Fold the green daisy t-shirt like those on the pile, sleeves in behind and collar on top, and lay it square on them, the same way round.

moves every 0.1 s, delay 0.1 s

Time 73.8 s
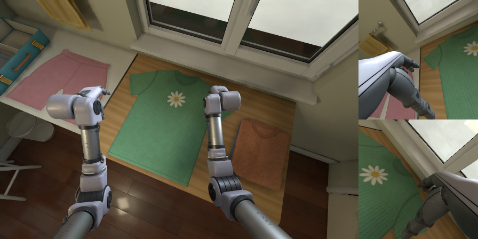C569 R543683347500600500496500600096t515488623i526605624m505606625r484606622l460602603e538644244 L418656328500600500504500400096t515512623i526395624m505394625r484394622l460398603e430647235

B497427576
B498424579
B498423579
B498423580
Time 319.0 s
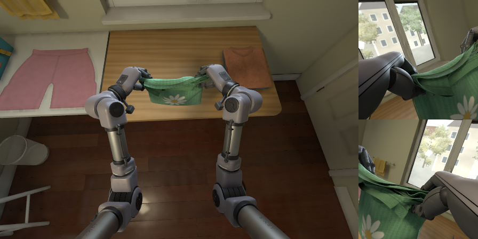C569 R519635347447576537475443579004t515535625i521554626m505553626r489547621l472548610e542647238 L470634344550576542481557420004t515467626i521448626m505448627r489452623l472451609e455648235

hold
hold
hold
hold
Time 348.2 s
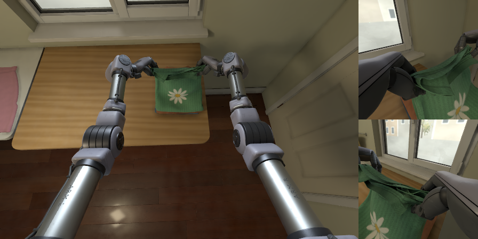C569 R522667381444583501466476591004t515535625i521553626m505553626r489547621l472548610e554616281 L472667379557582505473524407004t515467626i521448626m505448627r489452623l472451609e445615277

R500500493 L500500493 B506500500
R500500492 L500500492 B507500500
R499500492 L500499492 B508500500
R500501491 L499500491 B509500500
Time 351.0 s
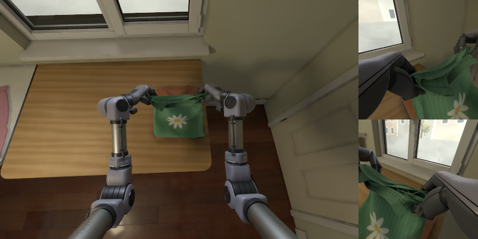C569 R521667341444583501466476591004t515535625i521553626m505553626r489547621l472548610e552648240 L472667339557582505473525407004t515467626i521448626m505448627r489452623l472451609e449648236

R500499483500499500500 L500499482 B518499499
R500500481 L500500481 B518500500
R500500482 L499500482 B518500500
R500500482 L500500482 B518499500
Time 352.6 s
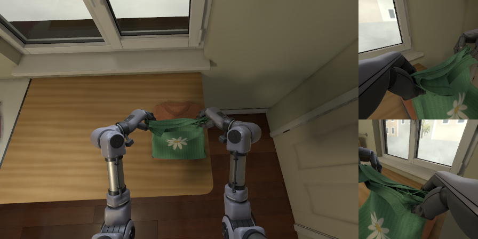C569 R521667311444583501465476590004t515535625i521553626m505553626r489547621l472548610e549653212 L472667309557582505473525407004t515467626i521448626m505448627r489452623l472451609e451654208

R500501485 L500500485 B514499500
R500500487 L500500487 B514500499
R500499487 L500499487 B514500499
R500499488 L500500487 B513500500
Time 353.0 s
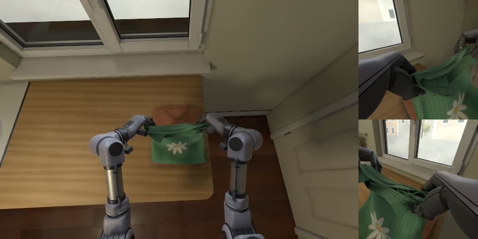C569 R521667306444583501465476590004t515535625i521553626m505553626r489547621l472548610e548653206 L472667303557582505473525407004t515467626i521448626m505448627r489452623l472451609e451654202

R500500488 L500500488 B512499500
R500500488 L500500488 B511499500
R500500489 L500499490 B511500500
R499500490 L499500490 B510500500
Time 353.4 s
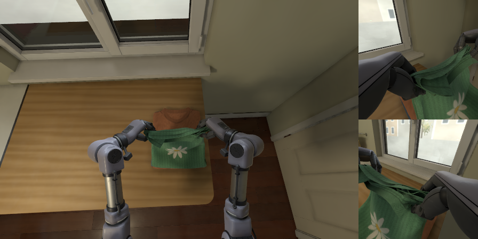C569 R521667300445583501465476590004t515535625i521553626m505553626r489547621l472548610e547653201 L472667298557582505473525407004t515467626i521448626m505448627r489452623l472451609e451653197

R499500491 L499500491 B509500500
R500500491 L500500491 B509499500
R501500491 L500500491 B508500500
R500500493 L500500493 B508500500
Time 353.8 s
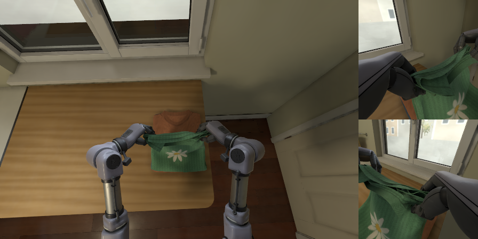C569 R521667296445583501465476590004t515535625i521553626m505553626r489547621l472548610e546652197 L472667294557582505473525407004t515467626i521448626m505448627r489452623l472451609e451653192

R500500493 L500500493 B507500500
R500500494 L500500494 B506499500
R500500495 L500500495 B505500500
R500500496 L500500495 B504500500
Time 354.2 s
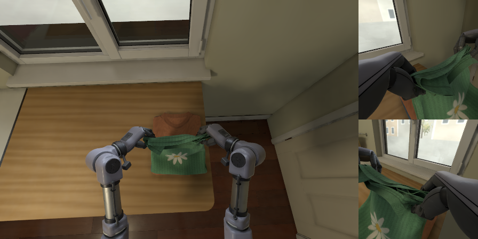C569 R521667293444583501465476590004t515535625i521553626m505553626r489547621l472548610e546652194 L472667291557582505473525407004t515467626i521448626m505448627r489452623l472451609e451652189

R499500496 L499500496 B504500500
R500500497 L500500497 B503500500
R500500498 B502500500
R500500499 L500499499
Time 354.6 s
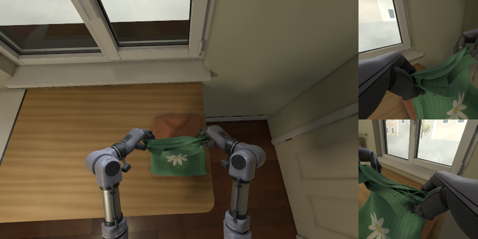C569 R521667292444583501465476590004t515535625i521553626m505553626r489547621l472548610e545651193 L472667289557582505473525407004t515467626i521448626m505448627r489452623l472451609e451652188

hold
hold
L499500500
hold
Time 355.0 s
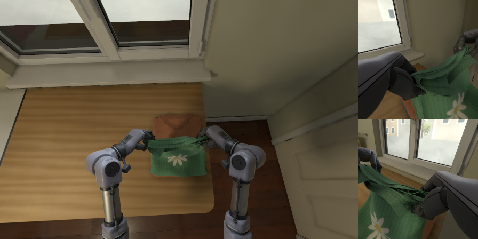C569 R521667292444583501465476590004t515535625i521553626m505553626r489547621l472548610e545651192 L472667289557582505473525407004t515467626i521448626m505448627r489452623l472451609e451652187

hold
hold
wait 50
R500502504498500500500 L500502504498500500500
R500504508496500499500 L500504508496500501500
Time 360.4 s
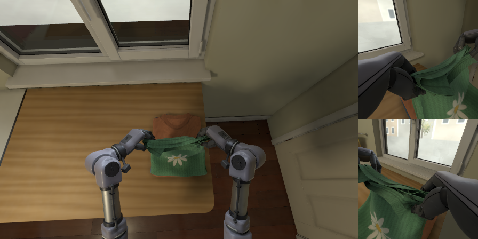C569 R521667292444583501465476590004t515535625i521553626m505553626r489547621l472548610e545651192 L472667289557582505473525407004t515467626i521448626m505448627r489452623l472451609e451652187

R500506513493501499500 L500506513493500501500
R500509515491501499500 L500509515491499502500
R500510517491501498500 L500511516490499502500
R500510517491501497500 L501511516490500502500
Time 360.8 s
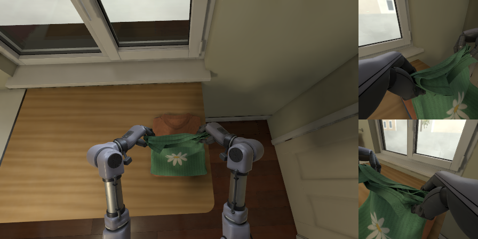C569 R521670296445583493465485593004t515534625i521553626m505553626r489547621l472548610e545652199 L472670294556583498473516405004t514467626i521448626m505448627r489452623l472451609e453653195

R499511516490501498500 L500511516491500502500
R499512516490501498500 L500511516491499503500
R501512515490501497500 L500512515490499503500
R500512515491500497500 L500512515490499502500
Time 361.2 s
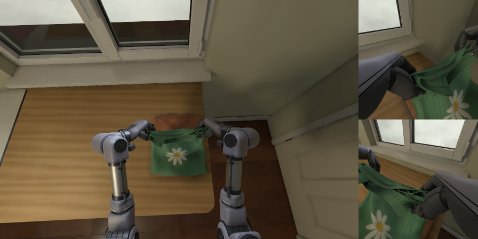C569 R521675302448583482467499594004t515534625i521553626m505553626r489547621l472548610e544653210 L472675300554583487474502403004t514467626i521448626m505448627r489452623l472451609e455653206

R499512515490500497500 L499513515490499502500
R500513515490501497500 L500514515490499503500
R500514515490501496500 L500514515489500503500
R500514514491501496500 L500514514490500503500
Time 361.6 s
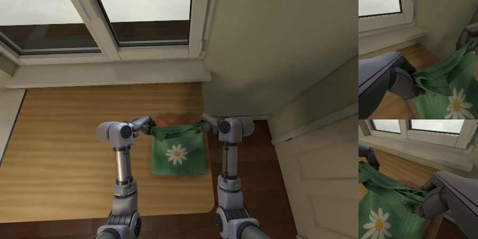C569 R521680308451582471467514593004t515534625i521553626m505552626r489547621l472548610e544652221 L472680306551582475475486404004t514467626i521448626m505448627r489452623l472451609e455652217

R499514514490501496500t505539481 L499515514490499503500
R499515513490501496500 L501514513490499503500
R499515513490501496500 L501514513490499503500
R499515512490500496500 L500514513490500503500
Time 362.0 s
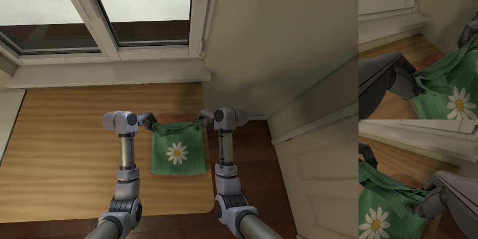C569 R521686313455580460470529591004t514534625i521553626m505552626r489547621l472548610e543650231 L472686311548579463477471407004t514467626i521448626m505448627r489452623l472451609e455650227

R499514512490500496500 L499515512490500503500
R500514512491500497500 L499514512490499503500
R500514511490500497500 L500514511490499503500
R500514511490501496500 L500514511490500503500
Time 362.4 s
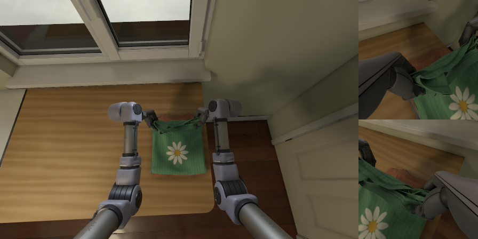C569 R521692318459575448472543586004t514534625i521553626m505553626r489547621l472548610e543646241 L471692316546575452479456413004t514467626i521448626m505448627r489452623l472451609e455647238

R499513511490501496500 L500514510490500503500
R499514511490500496500 L500514510490500503500
R500514510490500496500 L500514510490500503500
R500513509491500496500 L500513510490500503500
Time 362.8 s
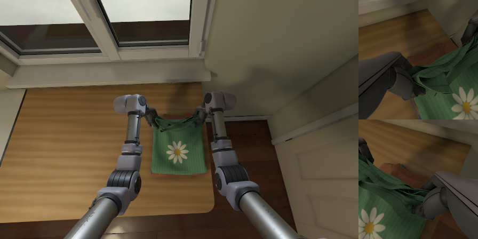C569 R520697321462569439475556579004t514534625i521553626m505553626r489547621l472548610e543640253 L471697319543569442481445419004t514467626i521448626m505448627r489452623l472451609e455641249

R499511507493500497500 L499510507492500503500
R499507505495500498500 L500507505495500502500
R500504502 L500504502497500501500
R500502501499500499500
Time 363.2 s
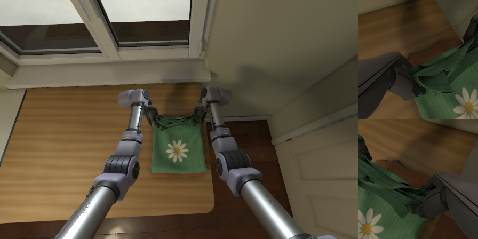C569 R520702325465562430477567571004t514534625i521553626m505553626r489547621l472548610e543633263 L471702322541562433483433427004t514467626i521448626m505448627r489452623l472451609e454634259

R500500500
hold
hold
hold
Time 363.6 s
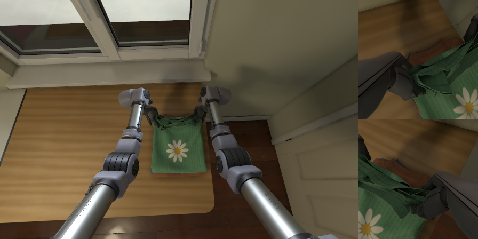C569 R520703325465562430478567570004t514534625i521553626m505552626r489547621l472548610e543632264 L471703322540562432483432428004t514467626i521448626m505448627r489452623l472451609e454633261

L500500500
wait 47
R500502499 L500502500500500501500
R500505499500499500500 L500505499
R500506498500499499500 L501506499500501501500
R500505499500499499500 L500506499500501501500
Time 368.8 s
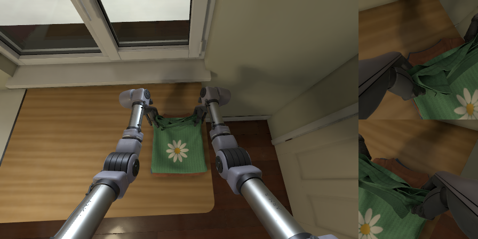C569 R520704324466562430478567570004t514534625i521553626m505552626r489547621l472548610e543632264 L471704322540562433484432428004t514467626i521448626m505448627r489452623l472451609e454633261

hold
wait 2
Rt506539482i498478490 Li498522490m500513493
Rt504530487i499485493m500494496r500501499l499504500 Lt504468486i499515493m500508495r500497499l499496500
Rt502511496i500500498m500505499r499510500l498510501 Lt502488495i500497499m500495498r499488500l498489501
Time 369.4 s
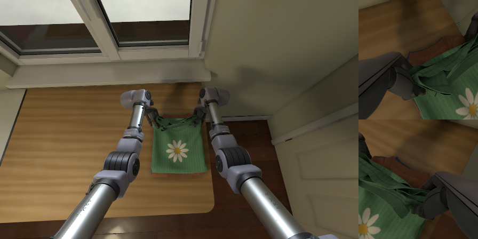C569 R520705324467563429478568570004t514534625i521553626m505552626r489547621l472548610e543632265 L471705322539563432484432428004t514467626i521448626m505448627r489452623l472451609e454632261

Rt501495499i501512499m500511499r499515501l496520501 Lt501504499i501487500m500489500r499485500l496482500
Rt501491500i501515500m500513500r498518501l497513500 Lt501507499i501485500m500488499r499488499
Rt501489500i501513499m500512500r499513500 Lt500509500i501488499m500488499r499492499
Rt500494500i501507499m500506500r499506499l499504499 Lt500507500m500493499r499495499l499496500
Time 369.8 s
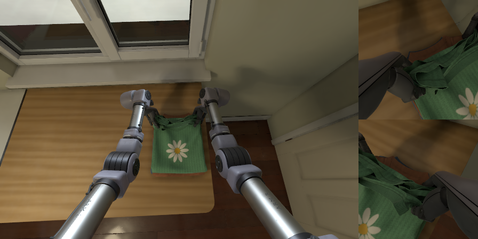C569 R520705324467562429478568570017t515531624i522563625m505562625r488561622l468564610e543632265 L471705322539562432484432428017t515470624i522437626m505438626r488438622l468436610e454632261

Rt500499500i500501500m500501500 Lt500502500i500499499m500498500
Ri500498500 Lr500498500
Lt500497500i500499500m500499500
Ri500498500 Lt500493499i500502500m500500499r500503500l501503500
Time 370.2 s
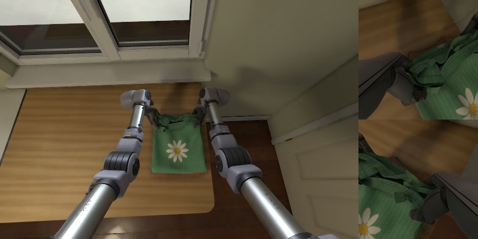C569 R520705324467562429478568570028t515526624i522569625m505568625r487567621l468568610e543632265 L471705322539562432484432428028t515475624i522431625m505432625r487433621l468432610e454632261

Lt501489498i500504499m500501499
Lt501488497i500506499m500503499
Lt501492498r500502500l500502500
Lt500497499i500502500
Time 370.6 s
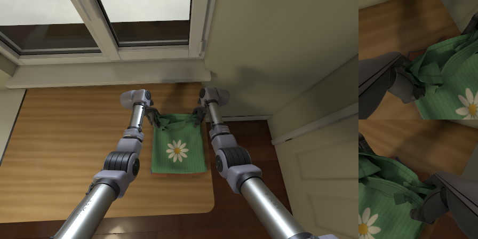C569 R520705324467562429478568570026t515526624i522567625m505567625r487567621l468568609e543632265 L471705322539562432484432428019t516467623i522433625m505432624r488435621l468434610e454632261

Lt499501500m500501500r500502500l500502500
Lt499503501i500499500m500500501
Lt499503501
Lt500503501
Lr500501500
Lt500502501
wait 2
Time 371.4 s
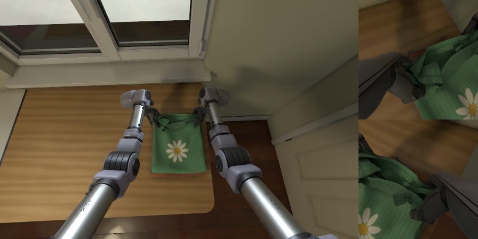C569 R520705324467562429478568570026t515526624i522567625m505567625r487567621l468568609e543632265 L471705322539562432484432428021t515470624i522434625m505433625r488438621l469438610e454632261

Ll500501500
hold
Li500500501
Rt500499500i500501500m500501500r500501500l500501500
R500500502501500500500 L500500502501500500500t500501500r500499500l500498500
R499500504502499500500t500498500i500502500m500502500r500502500l500502500 L500499504502501500500t500502500r500497500l499496500
R499499505502499500500i500502500l500502500 L500499505503501500500t500506500i500497500m500497500r499492500l498493500
R499499506502499500500 L500499505503501500500l499493500
R500499506502499500500 L500499505t500504500
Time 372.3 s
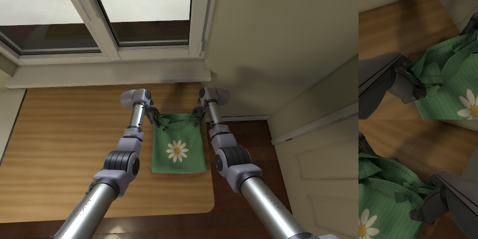C569 R520705325468564430477566571030t515525624i522569625m505569625r487569621l467570609e543631266 L471705323538564433483434427024t515472624i522433626m505433625r488435621l468434610e454632261

R500499506503499500500t500499500i500501500m500501500r500502500l500501500 L500499506502501501500l500498500
R500499506503500500500 L500499506503501501500t500502500i500499500m500499500r500499500l500499500
R500500505502500500500t500499500l500501500 L501500505503501500500m500499500r500499500
R500500505502499500500t500499500m500501500l500501500 L500500505503500500500t500501500
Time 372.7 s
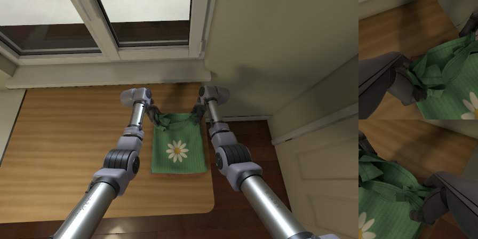C569 R520705328468566432476564573032t515524624i523571625m505570625r487571621l467571609e543630267 L471705326537567435483437425030t515476624i523430626m505430625r487430621l467429610e454631262

R500499506503499500500 L499499507503500500500t500501500i500499500m500499500r500499500l500499500
R499499506503499500500 L499499506502501500500
R499500506503500500500 L500500505502501500500
R500499507503500500500t500499500i500501500l500501500 L500500506503501500500l500499500
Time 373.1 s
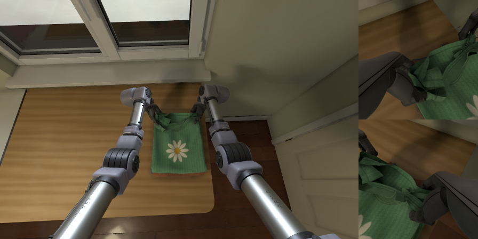C569 R520705330469569434475561575033t515523624i523571625m505571625r487571621l467572609e542629268 L471705328536569437482439423033t515477624i523429626m505429625r487429621l467429610e454630264

R500500505503499500500 L500500505503501500500
R500500505 L500499505503501500500
R499500505502499501500 L500499506503500500500
R500500506503499501500 L500500506503500500500
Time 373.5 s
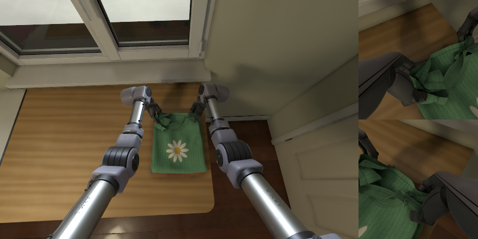C569 R520705333470571437474558577034t515522624i523572625m505571625r487571621l467572609e542628269 L471705330535571440481442421033t515477624i523429626m505429625r487429621l467428610e454629265

R500500506503499500500 L500500506503501500500
R500499506503500500500 L499500506503501500500
R499499506503500500500 L499499506503500500500
R500500505503499500500 L500500505503500500500
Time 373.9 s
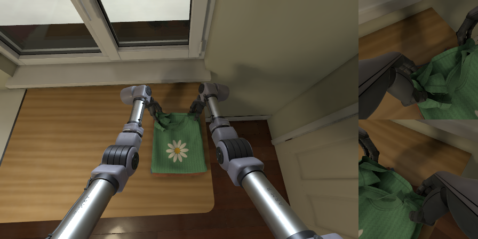C569 R520705335470573439473555579034t515522624i523572625m505571625r487571621l467572609e543626271 L471705333535574442480446419033t515477624i523429626m505429625r487429621l467428610e454628266

R500500505503499500500 L500500505503501500500
R500500506503500501500 L500500506503501500500
R499500506503500501500 L500500505503500500500
R500500505503500500500 L500500505503500500500
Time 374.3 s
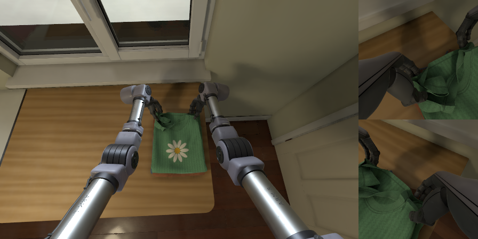C569 R520705337470576442473552581034t515522624i523572625m505571625r487571621l467572609e543626271 L471705335534576445479449416033t515477624i523429626m505429625r487429621l467428610e454627266

R500499505503500500500 L500499506
R500500506503499500500 L500499506503500500500
R500500506503499500500 L499499506503500500500
R500499506503500500500 L500501505503501500500
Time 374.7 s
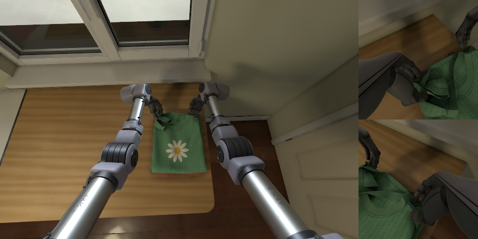C569 R520705340470578445472548583034t515522624i523572625m505571625r487571621l467572609e543625272 L471704338534579448479453414033t515477624i523429626m505429625r487429621l467428610e454626267

R500500505503500500500 L499500506503501500500
R500499506503500500500 L499499506503500500500
R500500505503500500500 L499499505503500500500
R500500505503500501500 L500500505503500500500
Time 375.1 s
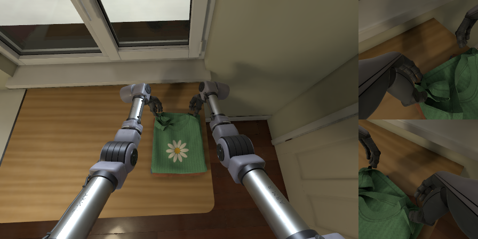C569 R520704343470580449471544585034t515522624i523572625m505571625r487571621l467572609e543624273 L470704340534581452479457412033t515477624i523429626m505429625r487429621l467428610e454626268

R500500505503500501500 L500500505503500500500
R500499506503500500500 L500499506503500500500
R500499506503500500500 L499499506503500500500
R500499506503499500500 L499500506503500500500
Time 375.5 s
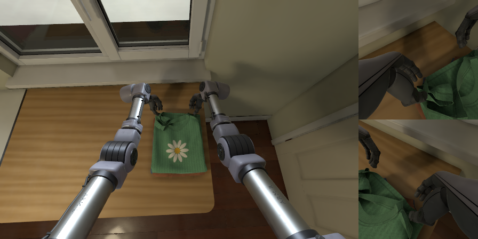C569 R520704345470582452471540587034t515522624i523572625m505571625r487571621l467572609e543624273 L470704343534583455479460411033t515477624i523429626m505429625r487429621l467428610e453625268

R500500506503499500500 L499499506503500500500
R500499506503500500500 L500499505503500500500
R500499505503500500500 L499500505503500500500
R500500504503500500500 L499500505503500500500
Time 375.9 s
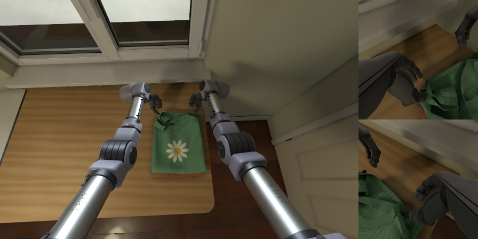C569 R520704348470584455470536588034t515522624i523572625m505571625r487571621l467572609e543622274 L470704345534585459479464409033t515477624i523429626m505429625r487429621l467428610e453625269

R500500505502500501500 L499499505503500500500
R500500504502500501500 L500500504
hold
hold
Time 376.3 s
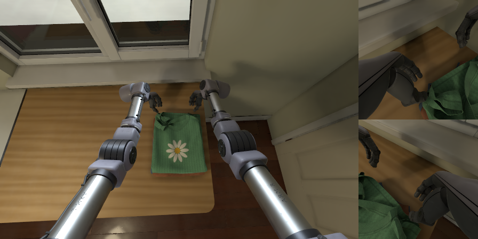C569 R520704350469586458470533590034t515522624i523572625m505571625r487571621l467572609e543621275 L470704347534586462478468408033t515477624i523429626m505429625r487429621l467428610e453624269

hold
hold
R501495500502500500500t500497500i500502500m500503500r500503500l499502500 L499495500502501499500t500502500i500498500m500498500r500498500l500499500
R502489499504500499500t500498500i500501500m500502500r500502500l500501500 L499489499505501497500t500501500i500499500m500499500r500499500
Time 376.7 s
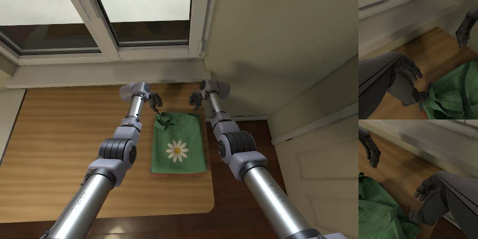C569 R520704350469586459470532590034t515522624i523572625m505571625r487571621l467572609e543622275 L470704348534586462478468408033t515477624i523429626m505429625r487429621l467428610e453624270

R505483496506501499500t500495500i500504500m500505500r500505500l499504500 L499484496507501496500t500504500i500497500m500496500r500496500l499497500
R506480495507501499500t500499500i500501500m500501500r500501500l500501500 L499482494508501496500t500501500i500499500m500499500r500499500l500499500
R509479495508501499500t500496500i500504500m500504500r500504500l499504500 L499482494510501496500t500504500i500496500m500496500r500496500l499496500
R509480495507501498500t500499500i500501500m500501500r500501500l500501500 L499485493510502496500t500501500i500499500m500499500r500499500l500499500
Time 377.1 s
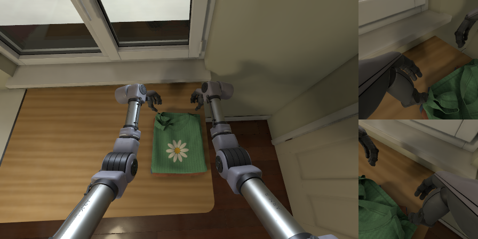C569 R522697349470590467471524593041t515519624i523575625m505575625r487575621l466575610e543632264 L469697346538588471475479405039t515480624i523426626m505426625r487426622l466426610e453633261

R511481493507501498500t500496500i500504500m500504500r500504500l499504500 L500487491510502496500t500504500i500496500m500496500r500496500l499496500
R511482493506501498500t500499500i500501500m500501500r500501500l500501500 L500488491510502497500t500501500i500500499m500499500r500499500l500499500
R514483491506502497500t500496500i500504500m500504500r500504500l499504500 L501489490510502497500t500504500i500496500m500496500r500496500l499496500
R514483491506502497500t500499500i500501500m500501500r500501500l500501500 L501490489510502497500t500501500i500499500m500499500r500499500l500499500
